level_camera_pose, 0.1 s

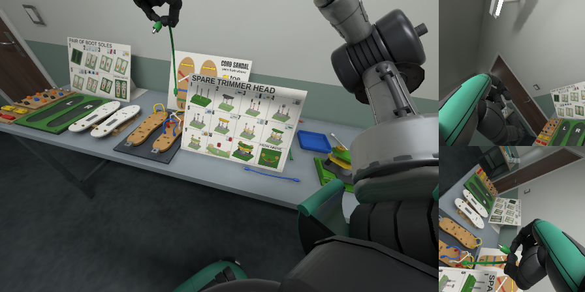R -117 39 399, 0 86 50, -91 -21 36, 0, tips 18 38 106, 19 52 109, 6 45 62, -10 43 56, -22 42 51. L -414 -130 164, -38 66 65, 33 75 -57, 15, tips 17 -25 107, 17 -68 108, 7 -43 75, -10 -40 66, -21 -39 60. Base. Head -30 38. Camera 456, 4 70 72, 100 -6 0
R471510350500586550409479536000t500500500i500500500m500500500r500500500l500500500 L396468291462566565533575443015t500500500i500500500m500500500r500500500l500500500 B500500500 E500500

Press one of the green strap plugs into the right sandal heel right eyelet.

R460518353500582557407479529000t502517490i504484488m500499501l501500500 L396468291462566565533576443015r500500499
